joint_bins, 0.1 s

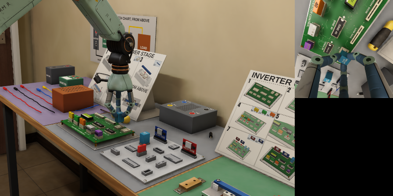R joints -11 38 87 -2 46 13, 537 104 79, 0 0 -100, 100 -1 0, 20, tips 0 -18 145, 16 9 146, -15 8 146. Torso joints 268. Base. Camera -107 -766 451, 64 72 -28, 75 -65 5

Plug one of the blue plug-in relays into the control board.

128 128 128 128 128 128 9 128 128 128 128 128 128 128 128 128 128 128 128 128
